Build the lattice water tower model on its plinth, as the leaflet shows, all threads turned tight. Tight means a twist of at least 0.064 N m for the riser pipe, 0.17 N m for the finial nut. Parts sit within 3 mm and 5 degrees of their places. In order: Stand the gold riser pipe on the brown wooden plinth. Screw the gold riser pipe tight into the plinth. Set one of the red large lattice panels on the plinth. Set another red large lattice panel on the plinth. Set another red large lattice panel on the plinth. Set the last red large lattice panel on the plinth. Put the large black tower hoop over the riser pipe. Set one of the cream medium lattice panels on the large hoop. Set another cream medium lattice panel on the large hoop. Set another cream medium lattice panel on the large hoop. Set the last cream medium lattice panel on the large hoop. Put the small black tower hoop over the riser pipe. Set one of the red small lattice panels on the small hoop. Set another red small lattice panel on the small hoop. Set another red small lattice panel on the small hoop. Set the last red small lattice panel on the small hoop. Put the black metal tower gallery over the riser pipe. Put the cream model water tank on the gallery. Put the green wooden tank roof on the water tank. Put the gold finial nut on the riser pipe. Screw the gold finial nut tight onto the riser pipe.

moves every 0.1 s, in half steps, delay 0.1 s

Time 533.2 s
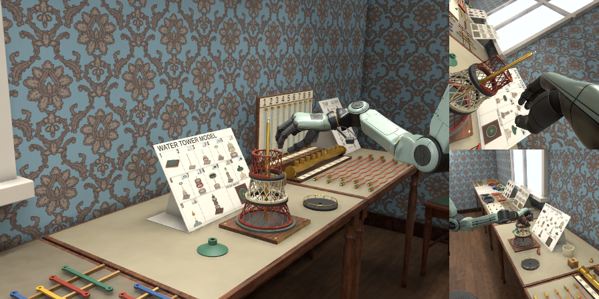C512 R555584648445577532417447484024t520535649i531578650m508578650r487548580e643569561

R494544526474524494500
R496544525473524496500
R495544522473524496500
R495544522474524494500
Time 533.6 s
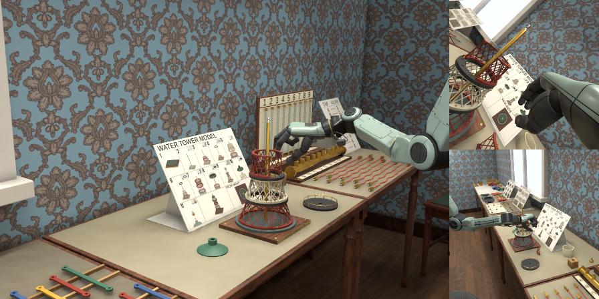C512 R554593653452584525414449508024t520535649i531578650m508578650r487548580e641567563

R495544522474524494500
R497544520475526496500
R498544519475526496500
R501542518475526496500
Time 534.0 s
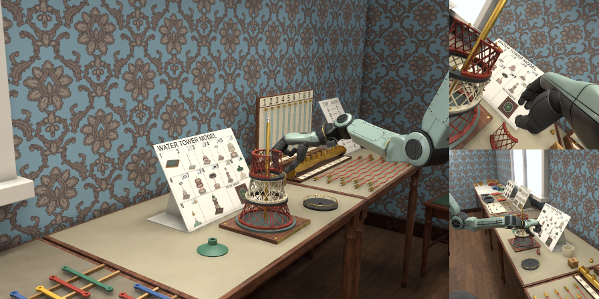C512 R554605658460591513417458537024t520535649i531578650m508578650r487548580e639566566

R502540517477528497500
R503540513480526497500
R502538510483522496500
R501534506487518497500
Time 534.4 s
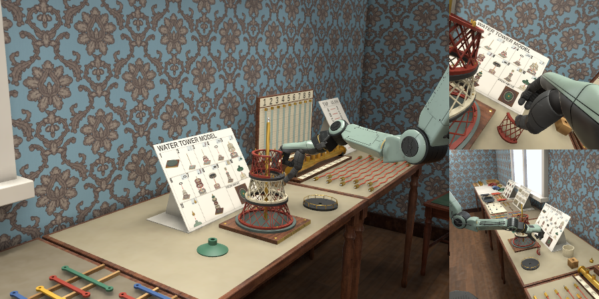C512 R554614662464593504426469560024t520535649i531578650m508578650r487548580e637564568

R500528503494512498500
R500516500497506497500
R500504500
hold
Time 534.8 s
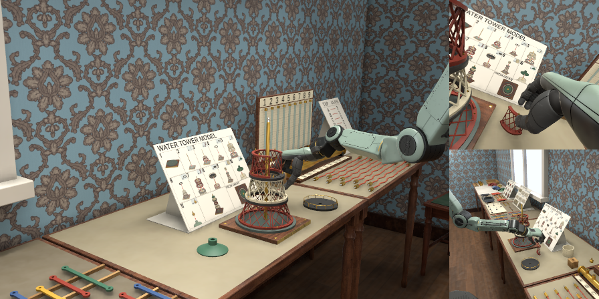C512 R554620663465594500432475569024t520535649i531578650m508578650r487548580e636564569

hold
R498516499500502500500
R494532498500504500500
R493536499502504501500
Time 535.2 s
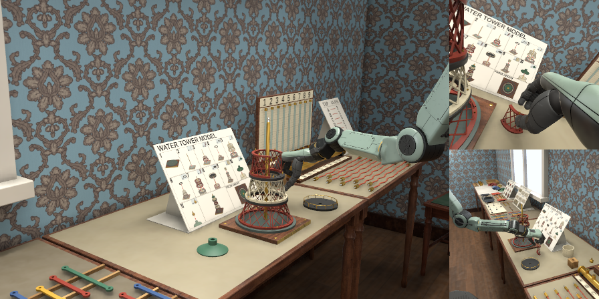C512 R554623662466594500433475570024t520535649i531578650m508578650r487548580e636564569

R496532499502504501500
R498520499
hold
hold
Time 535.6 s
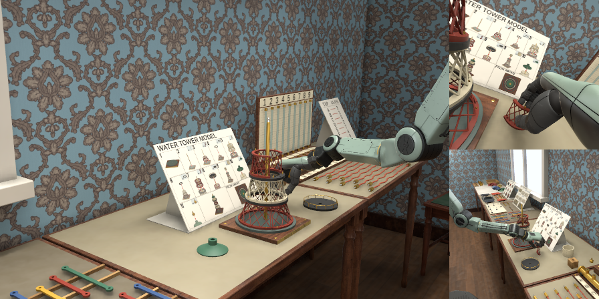C512 R553628662465594502434474571024t520535649i531578650m508578650r487548580e635563569

hold
Rt500502500i500498500m500498500
Rt500505500i500495500m500495500
Rm500495500
Rt500505500i500495500m500494500
Rt500504500i500495500m500494500
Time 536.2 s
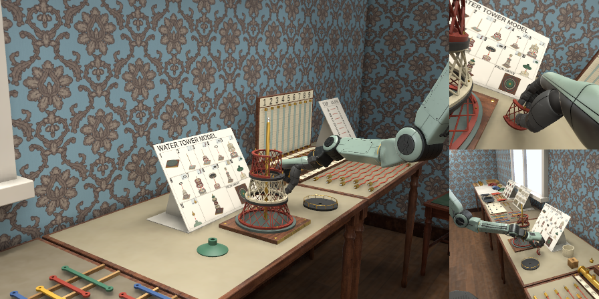C512 R553628662465594502434474571016t520539649i531573650m508574650r487548580e635563569

Rt500504500i500495500m500494500
Rt500505500i500495500m500494500
Rt500505500i500494500m500494500
Rt500505500i500494500
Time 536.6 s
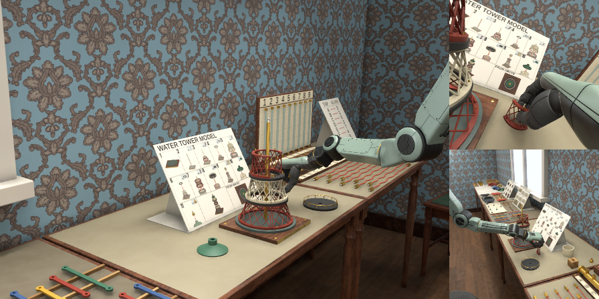C512 R553628662465594502434474571004t520544649i531568650m508567650r487548580e635563569

Rt500502499i499498499m500498499
Rt501508497i499497498m499497497r500500498
Rt501514494i498495497m499494496r500500496
Rt502517494i499493497m499493496
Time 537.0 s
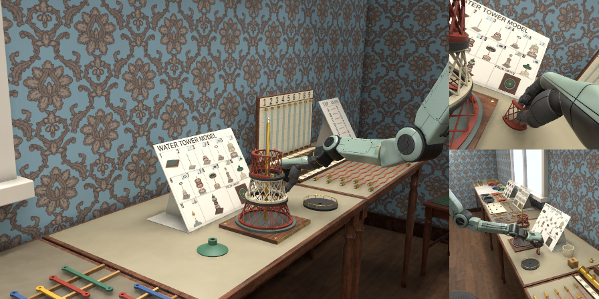C512 R553628662465594502434474571000t520545649i531565650m508564650r487548579e635563569

Rr500500496
R500496500r500500497
R503482500t501514495i498493497m500492496r500500497
R503468500r500501497
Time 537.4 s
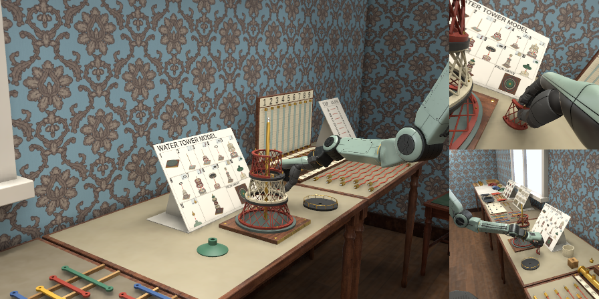C512 R553628662465594502434474571000t520548648i531564649m508563649r487548574e635563569

R503462500r500501497
R503466500r500501497
R503480500r500501497
hold
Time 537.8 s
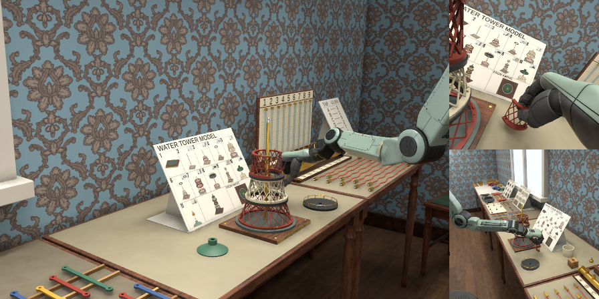C512 R554621662465594502435474571000t520548648i530564649m509563649r487549571e636564567

hold
R502482494r500502499
R505462484
R513450464
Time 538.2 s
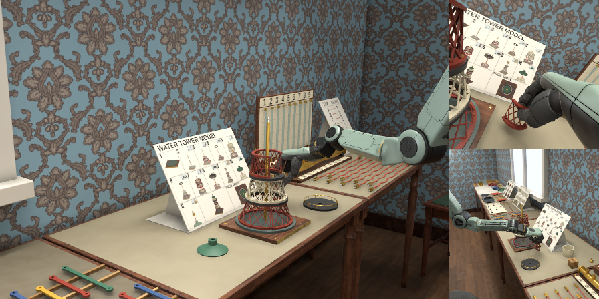C512 R554618662465594502435474571000t520548648i530564649m509563649r487551568e636565567

R519444448
R524440435
R526438429
R525438425498498499500
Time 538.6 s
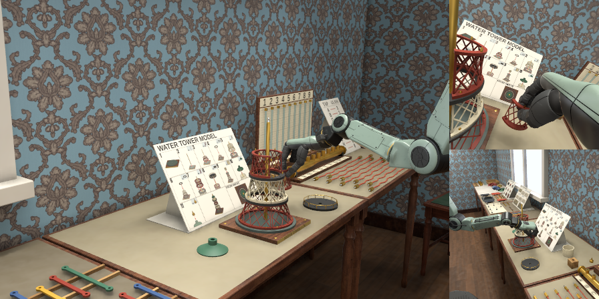C512 R558606651465594503435474571000t520548648i530564649m509563649r487552567e641570556

R521438422498494499500
R517436419500490500500
R510436418499488502500
R497438418499488502500
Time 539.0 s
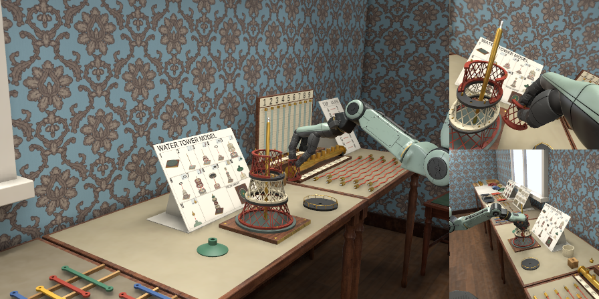C512 R563594637465594502433474569000t520548648i530564649m509563649r487552567e647574544

R484442418499488502500
R464456427
R448470440
R441486458497498500500
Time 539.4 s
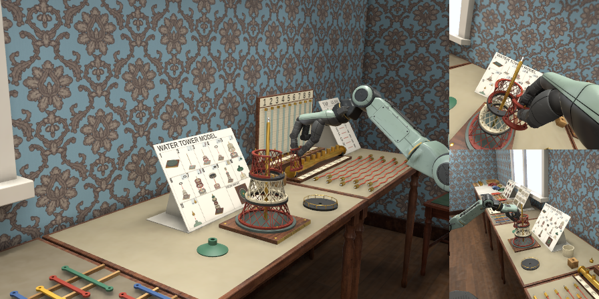C512 R560580617464593500428472564000t520548648i530564649m509563649r487552567e648575538

R446498477
R462510493
R479518504
R492512507i499495498
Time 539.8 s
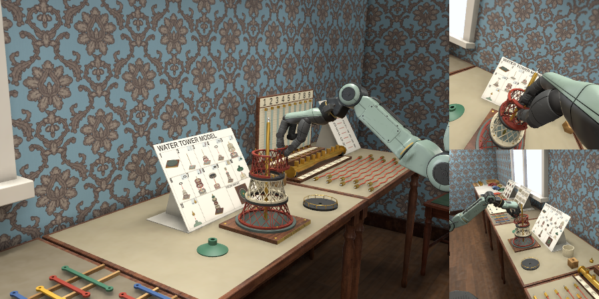C512 R549579611465594499428473564000t520548648i530564649m509563649r487552567e645574539

R497504503
hold
hold
R493502502502500501500
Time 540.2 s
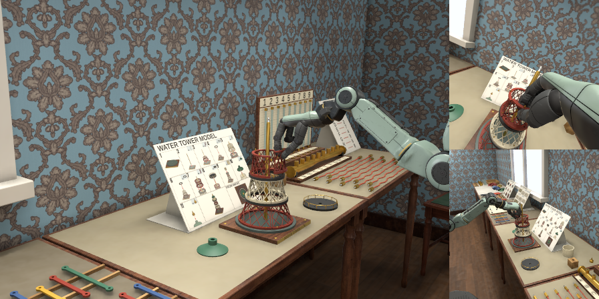C512 R547581612464593499428473564000t520548648i530564649m509563649r487552567e644574539

R488506506502502504500
R489504504
hold
hold
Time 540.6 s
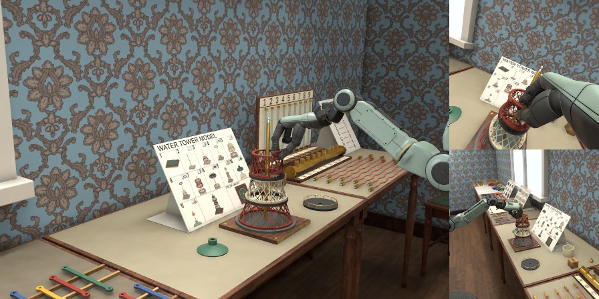C512 R545582612463593500429471564000t520548648i530564649m509563649r487552567e644574539

hold
R502506501
R502512501501500498500
R500516500
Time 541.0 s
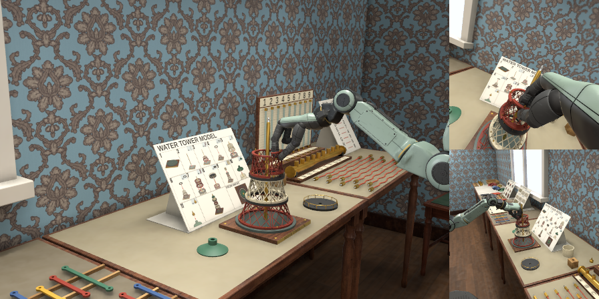C512 R545583613463593500429471564000t520548648i530564649m509563649r487552567e644574539

R500514500
R500508500
hold
hold
Rt500507497i499497499m499496498
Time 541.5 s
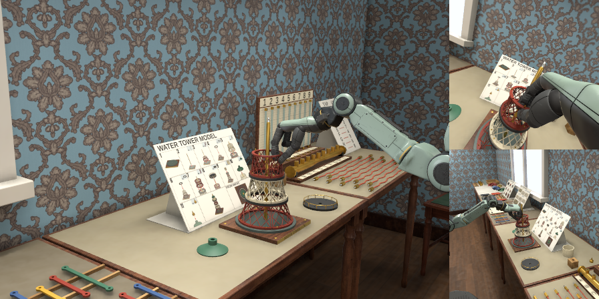C512 R545585613463593500429471564000t520548648i530564649m509563649r487552567e645574538

Rt500499500i500499500m500499500
Ri500501500m500501500
R500502500
Rt500499500i500501500m500501500
Ri500501500m500501500
Rt500495500i500505500m500506500r500500501
Rt500493500i500506500m500508500r500498505
Rm500506500r500497508
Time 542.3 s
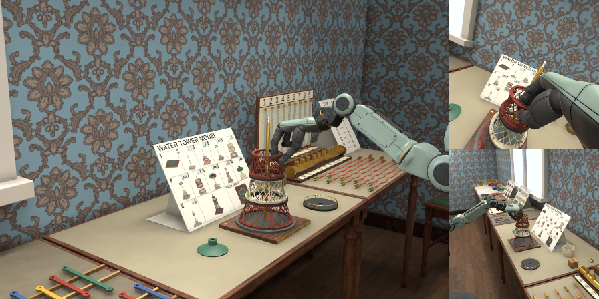C512 R545585613463593500429472564002t520545648i531567649m509566649r487552568e645574538

Rt500497501r500497508
Ri500501501r500499506
Rr500500504
Rm499500500
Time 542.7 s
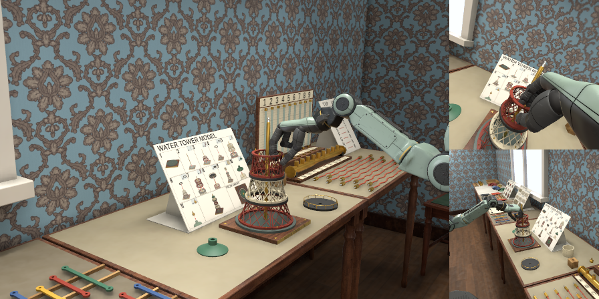C512 R545585613463593500429471564014t520539649i531572650m509572649r487548577e645574538

hold
Rr500500501
R501494498502498501500
R501484496504494501500
R502476494507492501500
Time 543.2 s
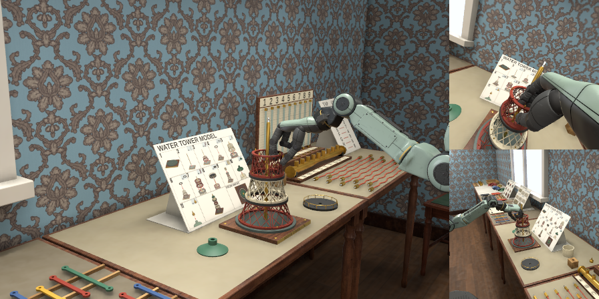C512 R545585613463593501428471563014t520539649i531572650m508572649r487549580e645574538

R504472495510490500500
R505470497510490500500
R507470501507492501500
R513474513506494502500
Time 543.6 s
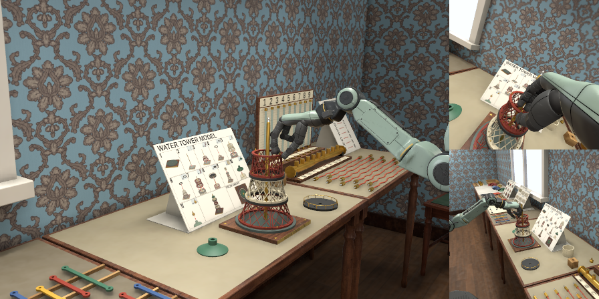C512 R546579612462593504424467556014t520539649i531572650m508572649r487549580e645574539

R521484532
R516494544500498500500
R499506546
R489510532
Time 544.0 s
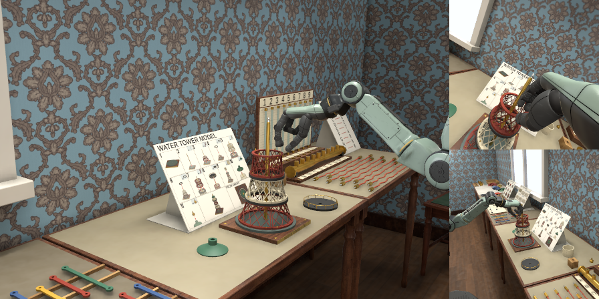C512 R550575617461592506423464553014t520539649i531572650m508572649r487549580e644574542

R492506514
hold
hold
hold
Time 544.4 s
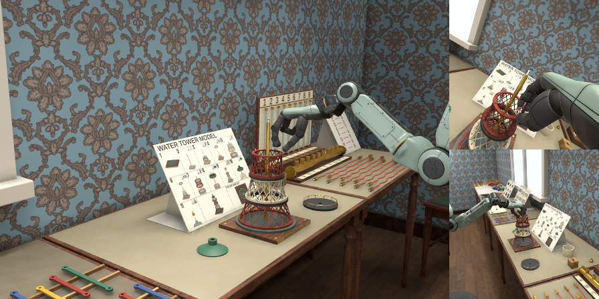C512 R548576622462592505423465553014t520539649i531572650m508572649r487549580e642573545

hold
Rt499498500i501505500m500501500
Rt499479503i502527501m501515502r500500507
Rt499450498i501557492m500544498r498511532
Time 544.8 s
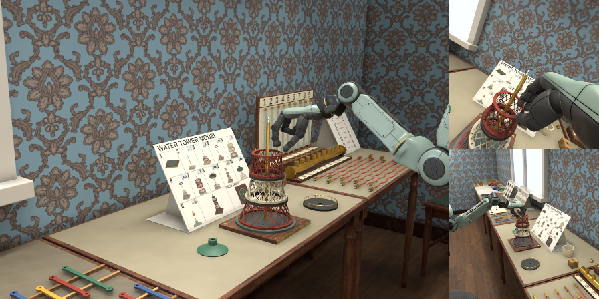C512 R548576622462592506423465553014t520539649i531573650m508573649r487549580e642573545

Rt500431484i500568481m499564488r496554553
Rt500442478i497551478m497560479r494598536
Rt499466480i495525485r498586512
Rt500486489i496511491r502553488
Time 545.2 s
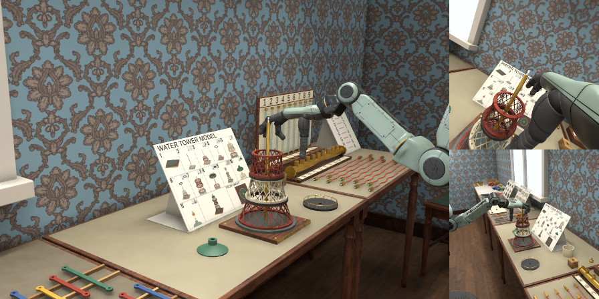C512 R548576622462592506423465553115t519471638i531644635m507636640r482600636e642573545

Rt501494494m499509494r503519490
Rr501509494
Rt500499498
R506506505t500504502i500497503m500495504r500498503
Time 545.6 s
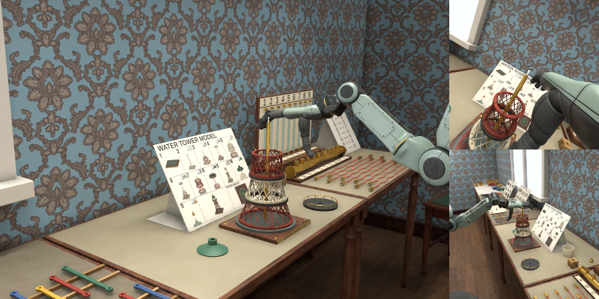C512 R548576622462592506423465553115t520456626i527655626m505655628r484654623e642573545

R516516515t500507506i500493507m500491508r500493507
R529528528496504499500t500510509i500490509m500488510r500490510
R537540540490510497500t500511510i500489510m500489510r500489510
R545550549487516494500t500511509i500489509m500493506r500489509
